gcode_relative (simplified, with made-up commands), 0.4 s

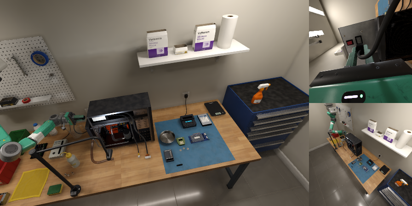R 552 22 409, 99 -15 0, 0 0 -100, 21. Base. Camera 1021 -938 1297, 10 74 -67, 98 -19 -7

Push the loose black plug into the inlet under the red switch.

G91 G1 X24.8 Y-12.6 Z3.6 A0.0 B-0.2 C-0.8 S0.0
